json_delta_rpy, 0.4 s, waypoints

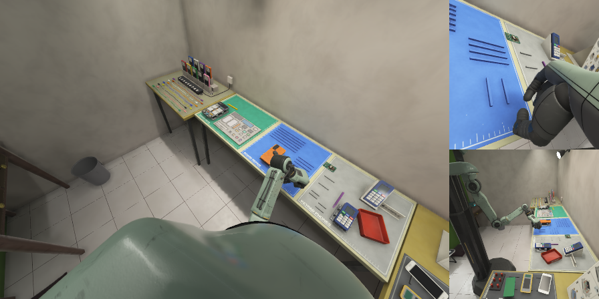R 608 4 46, 2 -3 -100, 65 -76 4, 8, tips 22 37 129, 24 76 131, 8 52 89, -13 48 79. Base. Head 40 52. Camera 88 49 805, 47 40 -78, 64 -76 0

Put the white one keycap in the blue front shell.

{"arm": {"position": {"x": -1.4, "y": 101.1, "z": -15.1}, "rotation": {"roll": 1.7, "pitch": 1.2, "yaw": 18.2}, "thumb": {"thumb_x": 0.0, "thumb_y": -0.8, "thumb_z": 0.8}, "index": {"index_x": 0.0, "index_y": 0.5, "index_z": 0.0}, "middle": {"middle_x": 0.0, "middle_y": 0.0, "middle_z": 0.1}, "ring": {"ring_x": 0.0, "ring_y": 0.0, "ring_z": 0.1}}}
